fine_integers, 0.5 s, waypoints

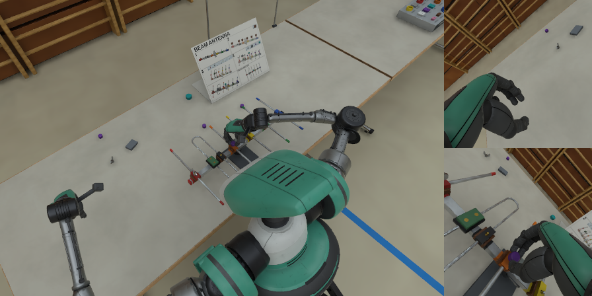R 488 -203 145, -2 0 -100, 96 27 -1, 12, tips 15 33 124, 24 60 125, 6 59 125, -10 42 56, -22 42 51. L 569 412 238, 0 -1 -100, -100 -2 0, 28, tips 15 -25 124, 23 -68 126, 6 -69 125, -10 -40 66, -21 -39 59. Base. Camera -65 325 1157, 45 -38 -81, -66 -75 -2
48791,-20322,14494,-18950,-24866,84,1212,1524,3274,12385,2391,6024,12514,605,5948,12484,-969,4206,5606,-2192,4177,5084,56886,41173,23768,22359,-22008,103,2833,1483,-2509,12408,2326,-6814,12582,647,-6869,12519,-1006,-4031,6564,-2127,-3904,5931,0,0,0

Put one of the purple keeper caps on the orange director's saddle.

48765,-20263,13709,-18949,-24869,80,0,1521,3574,12385,2390,5817,12510,605,5847,12484,-969,4305,5606,-2159,4180,5072,56895,41183,23756,22358,-22006,102,2834,1471,-2523,12407,2328,-6808,12583,669,-6877,12547,-1019,-4012,6548,-2098,-3902,5932,7,2,-1
